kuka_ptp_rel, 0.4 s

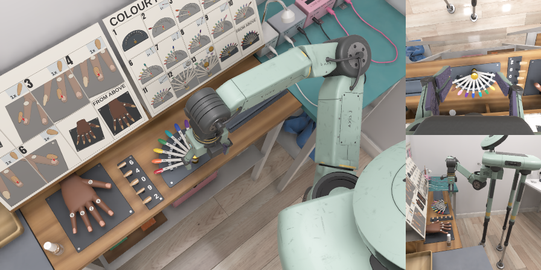R joints 24 114 -62 126 -55 96 92, 443 242 146, 0 1 -100, -30 95 1, 90. Torso joints 553. Base. Camera 109 338 1048, 40 -10 -91, -24 -97 1

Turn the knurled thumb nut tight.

PTP_REL {A1 1.04, A2 1.45, A3 4.00, A4 2.30, A5 3.87, A6 0.31, A7 2.89}
GRIP(119.6)
